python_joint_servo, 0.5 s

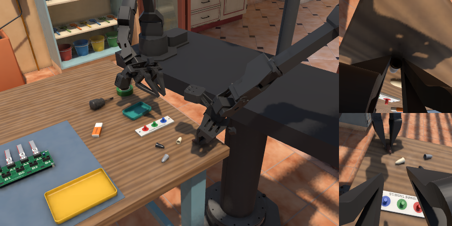R joints 34 17 116 85 40 39, 380 -98 110, 8 82 -56, 94 13 32, 28. L joints 48 30 101 27 26 -48, 373 59 15, 14 -45 -88, 96 28 1, 13. Camera 898 479 575, -57 -59 -57, -70 71 -4
right.servo_j([0.594, 0.300, 2.018, 1.488, 0.692, 0.681])
right.gripper.move(0.028)
left.servo_j([0.842, 0.518, 1.766, 0.470, 0.445, -0.837])
left.gripper.move(0.013)

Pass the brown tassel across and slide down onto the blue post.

right.servo_j([0.615, 0.321, 1.985, 1.495, 0.680, 0.690])
left.servo_j([0.863, 0.467, 1.728, 0.431, 0.463, -0.845])
left.gripper.move(0.003)
